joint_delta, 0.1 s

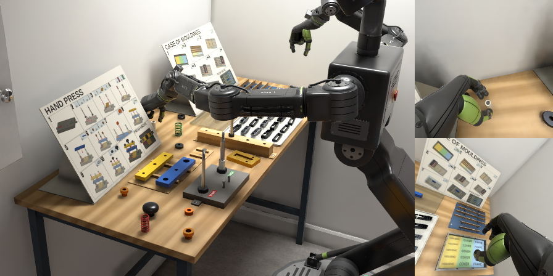R joints 118 98 -86 130 79 -93 49, 343 -420 231, 0 1 -100, 94 -35 -1, 27, tips 15 18 125, 15 76 126, 7 44 74, -10 40 66, -21 39 60. L joints 81 12 -87 49 59 -49 69, 721 59 46, 10 -33 -94, -96 -27 -1, 29, tips 15 -25 125, 24 -69 125, 6 -69 125, -10 -40 66, -22 -39 59. Torso joints 342. Base. Camera -223 1582 828, 39 -81 -43, -90 -44 2

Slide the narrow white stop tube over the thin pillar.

R500500500500500500500501t501500500i500500500m499500499r500500499l501500499 L484489500477493518495501t500500500m500500500r500500500l500500500 B500500500
